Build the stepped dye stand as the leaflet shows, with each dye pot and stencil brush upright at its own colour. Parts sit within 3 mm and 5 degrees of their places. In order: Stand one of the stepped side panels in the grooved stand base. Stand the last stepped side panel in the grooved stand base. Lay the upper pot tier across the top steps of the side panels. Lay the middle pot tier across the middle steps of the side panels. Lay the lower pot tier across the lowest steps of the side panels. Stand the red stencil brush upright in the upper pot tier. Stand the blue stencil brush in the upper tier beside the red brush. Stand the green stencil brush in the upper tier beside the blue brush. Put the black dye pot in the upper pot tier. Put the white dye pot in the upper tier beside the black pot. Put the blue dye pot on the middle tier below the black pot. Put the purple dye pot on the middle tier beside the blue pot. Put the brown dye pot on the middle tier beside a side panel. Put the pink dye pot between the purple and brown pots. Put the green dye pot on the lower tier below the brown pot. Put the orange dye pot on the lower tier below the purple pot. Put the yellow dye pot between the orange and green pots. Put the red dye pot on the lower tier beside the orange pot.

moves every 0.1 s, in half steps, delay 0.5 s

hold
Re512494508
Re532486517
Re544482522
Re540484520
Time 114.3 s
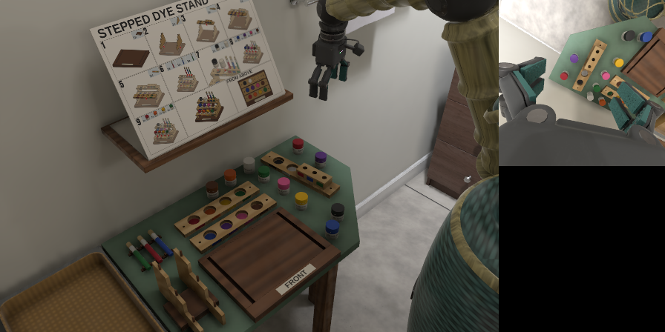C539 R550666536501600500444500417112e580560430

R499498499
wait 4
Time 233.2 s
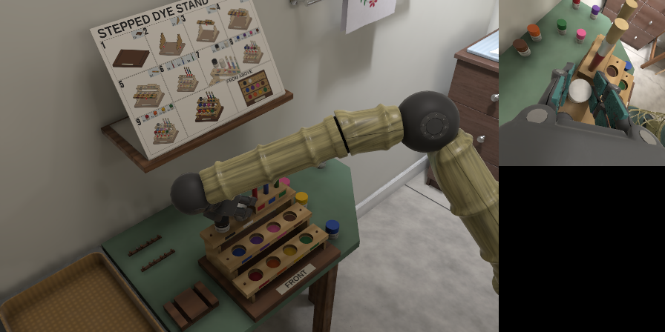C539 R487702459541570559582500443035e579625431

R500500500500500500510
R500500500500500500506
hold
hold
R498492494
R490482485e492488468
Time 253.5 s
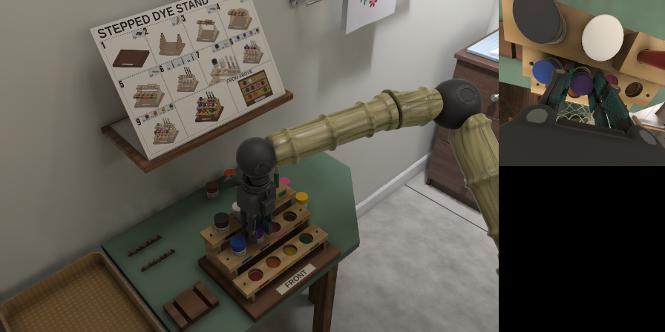C539 R496711445499600502576500565035e612647478

hold
hold
hold
hold
R498502501
hold
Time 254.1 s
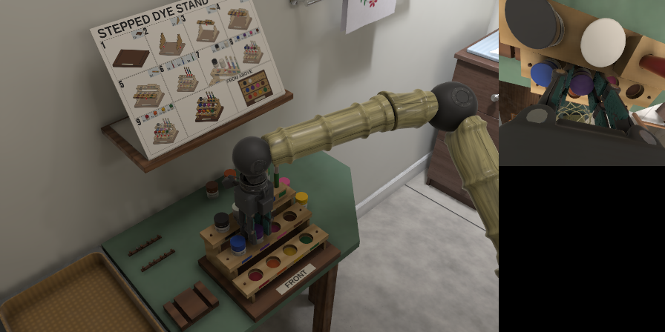C539 R495712445500600500576500565035e611648479

hold
R500500500
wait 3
R500500500500500500510
R500500500500500500507
hold
hold
R500492500
R500478500
R499460498
R497448500
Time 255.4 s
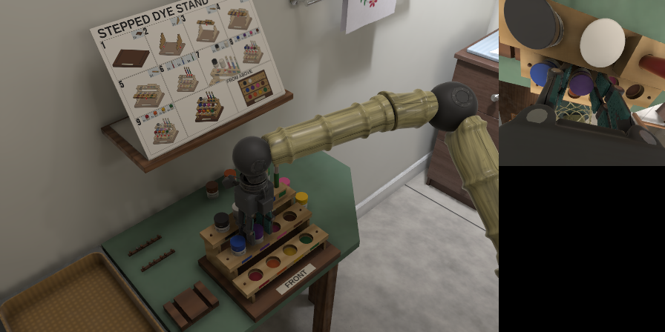C539 R496712446500600500576500565042e611648479

R491444505506498501500
R480450513511494504500
R468458521516490507500e485486481
R453466538522488511500e478490482
R445474549524486511500e475490482
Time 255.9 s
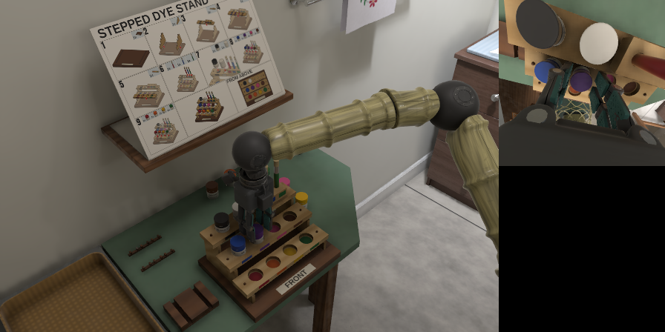C539 R495706446500600500576500565042e612645477

R445488552526486513500e479494486
R450506553527486514503e486500496
R459524551524484514500e495508504
R466534548521484514500e500512510
R468542546518486513500e500518516
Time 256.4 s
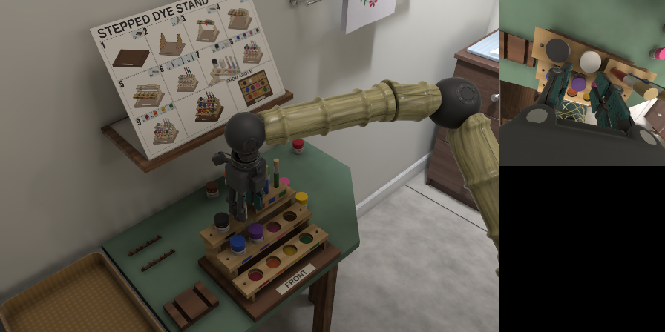C539 R487694453494599513571495570042e607641472

R468546546516486513500e501522520
R468548549512486511500e502528524
R473544555507486512500e508534529
R480538562504486515503e523540538
R488534571502484519500
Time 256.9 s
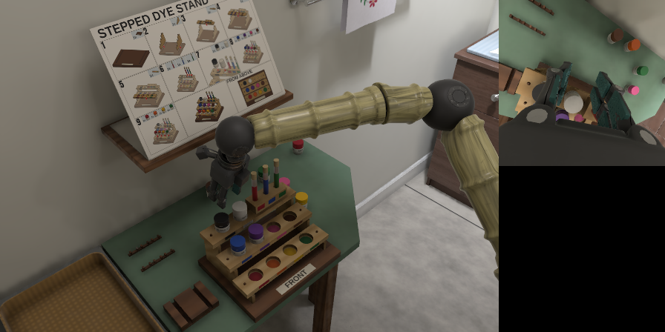C539 R475698467479593532562487578045e605643473

R495534586500480526500
R498536594500476528500
R502538596501476527500e567574561
R502536583502480524500
R500530564502484522500
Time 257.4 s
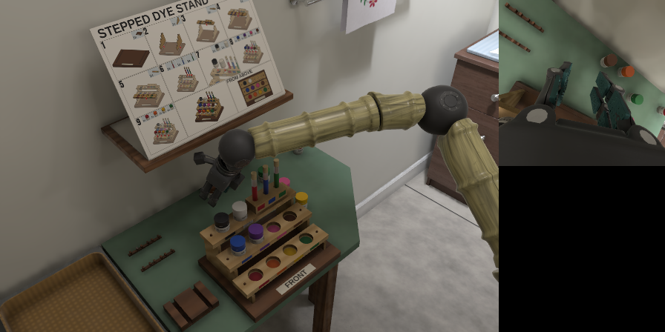C539 R468710482464587535553488584047e609653481

R501520546501488517500
R501514527500492510500
R501508514499496506500
R499502506500498503500
hold
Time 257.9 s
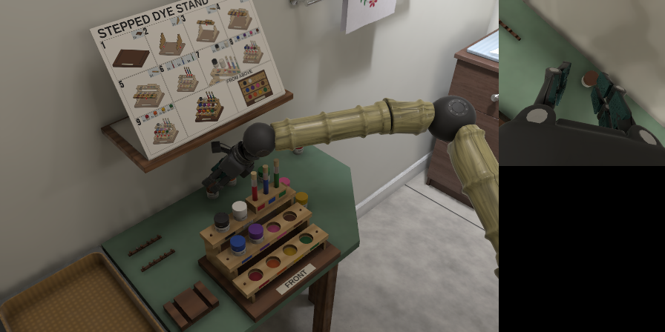C539 R467719505440575526537497593048e623669495

hold
hold
hold
R490514503
R479530506
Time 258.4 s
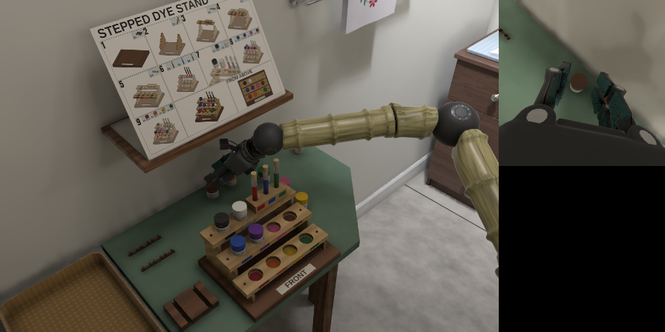C539 R467722511433571523532500595048e626673497

R471544508e473520501
R471542508e470522501
R478530505
R488516502501500502500
R497504500
hold
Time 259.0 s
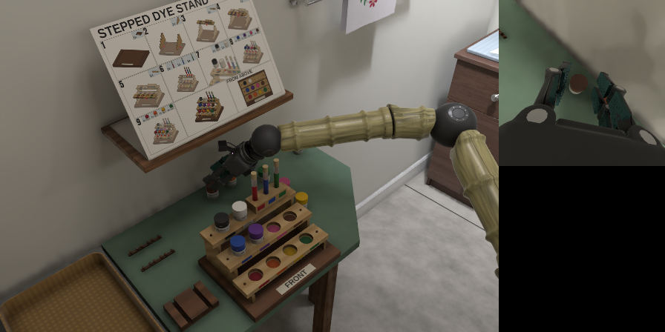C539 R464727512434571523532500595048e622675497

hold
R500498500500500500483
hold
hold
hold
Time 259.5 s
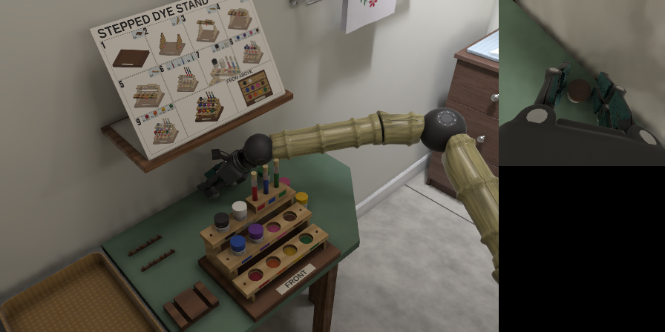C539 R460733513433571523532500595048e619677497

hold
R499500498500500500495
hold
hold
hold
R500484500
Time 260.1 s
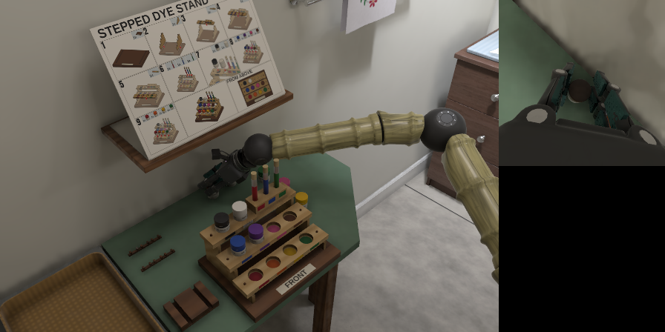C539 R460732513433571523532500595035e619677497

R504466499
R518450493501502502500
R538442487501506502500e540480501
R566440480500510503500e566480506
R586442477500512503500e586478505
R600444474500514503500e595482503
R600444471500514503500e594488502
R597448471500514503500e590494500
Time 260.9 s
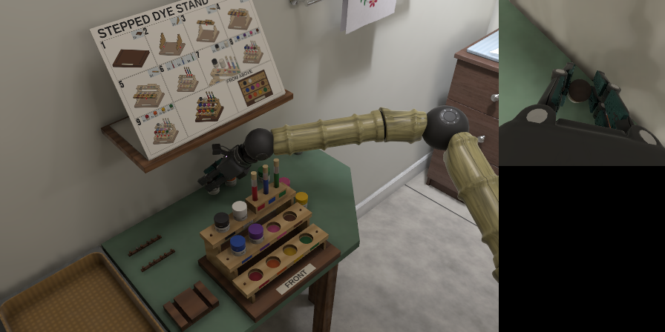C539 R463725513433570524533499594035e624673496

R593452469498514501500e580496497
R588454465498516501500e572498496
R582454462501516502500e562496494
R576460457503516500500e553496493
R570468454503516500500
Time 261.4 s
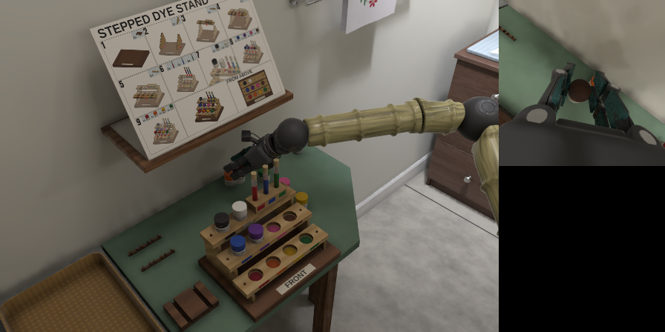C539 R488709506433567532544501590035e648670497

R567476446503518500500
R561482436502518499500
R548492428502516499500e507480489
R534500427502516499500e491474489
R513508430502516499500e472464487
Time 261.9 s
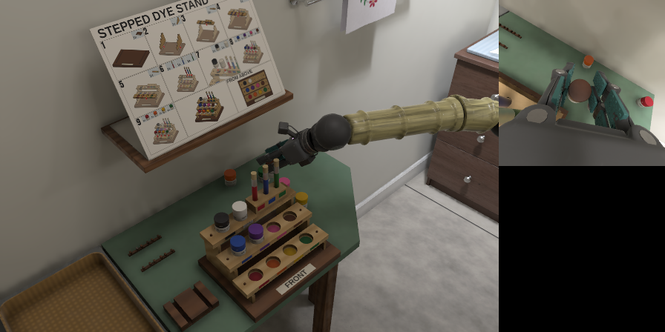C539 R510698496437565542557501582035e666669496

R496512434503514500500e456456484
R479520442503512500500
R470526453501512502500
R470532465501508502500
R477532478501504502500
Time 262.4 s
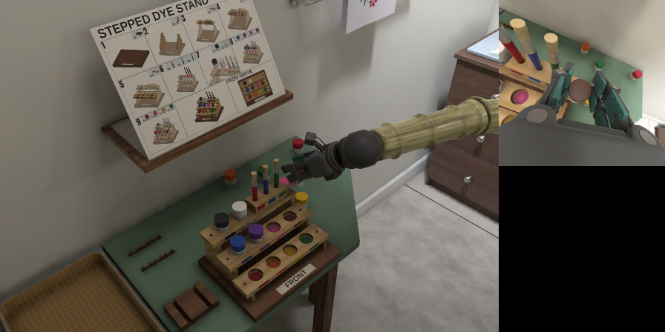C539 R524695479444564553569500573035e667663493

R488524492501502502500
R495518497
R499510498
hold
hold
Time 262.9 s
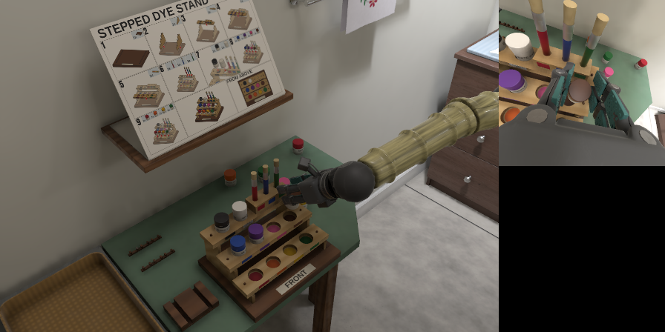C539 R518702466449562560576499565035e652653489

hold
hold
R500506497e495506504
R502512496500502500500e494508505
R503512497
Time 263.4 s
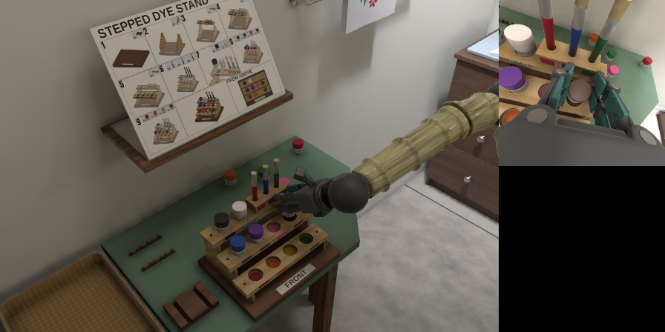C539 R517705465449562560576500565035e651653489

R502508496
R502506496499500498500
R502506496496500495500
R500506500492500493500
R495506504490500490500
R495508504490500490500
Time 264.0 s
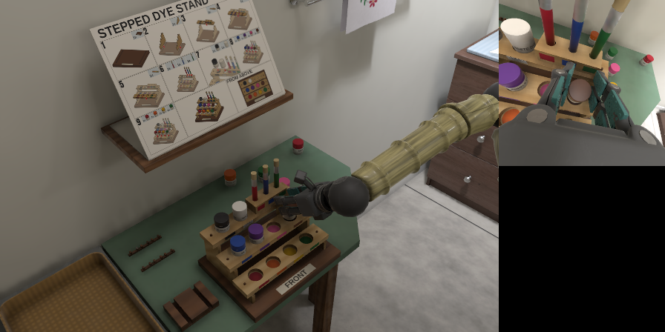C539 R517707465449562560576500564035e650654489

R495508504492500493500
R498506501495500497500
R500504500
R500502500
hold
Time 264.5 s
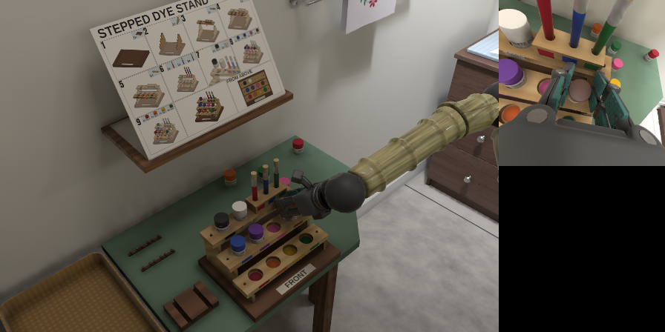C539 R517710465454569556576499564035e649654489

hold
R499502498500500500510
R499500498500500500506
hold
R500498500
R503492495
R512482486
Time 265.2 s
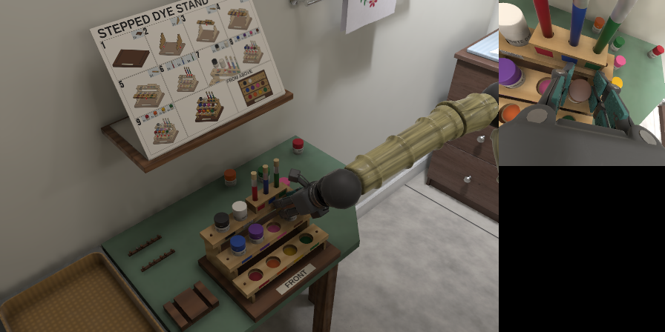C539 R517710465455571554576499564036e649655490

R520470477
R524464476e520492497
R525466490501500502500e527502501
R527474514503500503500e539514507
R531482542504498505500e554530513
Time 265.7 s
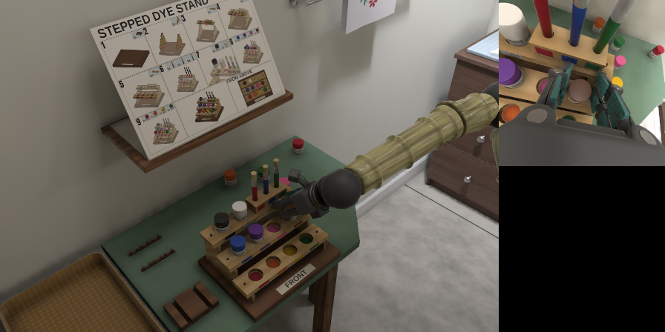C539 R517710465455571554577499564042e650654489

R537494568508498507500e570552523
R538510585509498508504e573568526
R531526590511498507500e567574526
R515536588511500507503e547570524
R496546585511500507500
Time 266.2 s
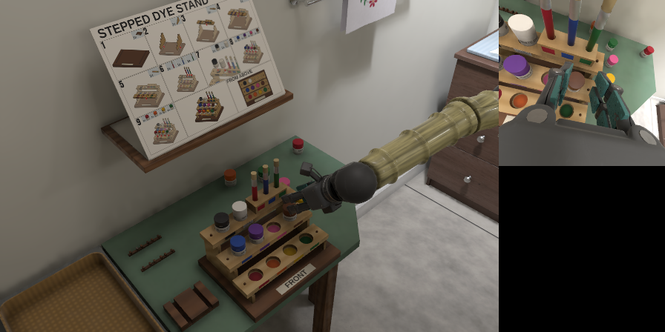C539 R524701464453569555576500565042e659656490

R480556580512500508500
R467562578512500511500
R464560567510500510500
R470548555508500507500e486526511
R478532536507500505500
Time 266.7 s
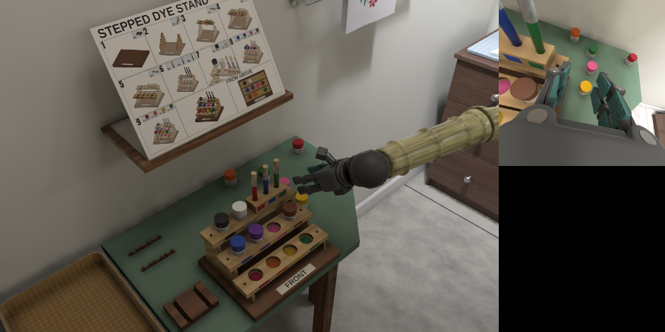C539 R531706485448562559575500566047e673671495

R488518520504500505500
R493508508
R497504503
hold
hold
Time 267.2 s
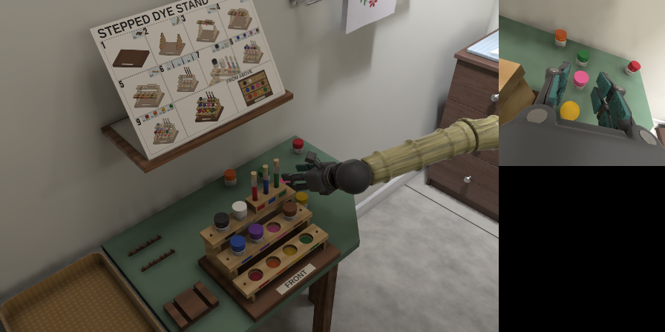C539 R524722506444552564575499566047e672682500

R499498498
hold
hold
R490512510
R481524521
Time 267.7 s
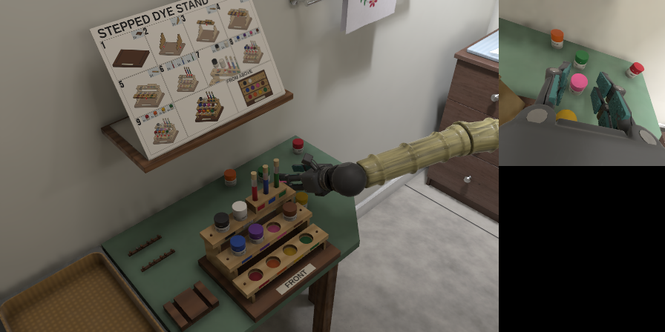C539 R522724508443550565575500566047e672683500

R476532527
R477532526
R482524519
R490514510
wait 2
R499498498500500500484
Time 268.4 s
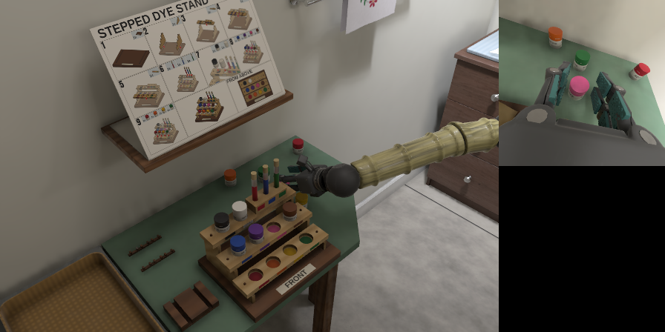C539 R518729512443550565575500566047e667683501

hold
hold
hold
hold
R500498500502500499495
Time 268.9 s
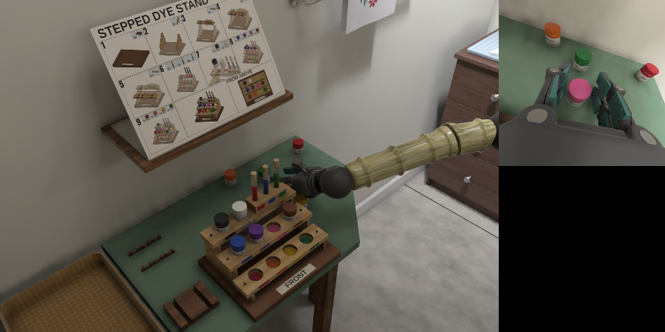C539 R517732515443550565575500566047e666683501

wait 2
R500500497
R500496497
R500484500e503502500
R500466497e504496499
R505448483e506488495
